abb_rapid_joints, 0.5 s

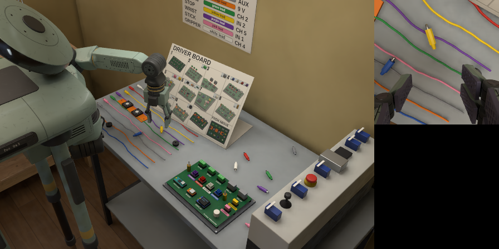R joints -72 107 66 133 61 95 -98, 537 -2 97, 0 -1 -100, 53 -85 1, 62. Torso joints 616. Base. Camera -127 -913 995, 51 58 -63, 74 -67 0
MoveAbsJ [-72.0,106.5,65.6,132.9,61.2,94.8,-97.7], vmax, fine, tool0;
g_MoveTo 62.5;
Set_torso [616.3];
Set_base [0.0,0.0,0.0];

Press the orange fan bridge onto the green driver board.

MoveAbsJ [-91.0,106.2,71.2,125.8,65.7,95.1,-104.6], vmax, fine, tool0;
Set_base [-0.1,0.0,0.0];
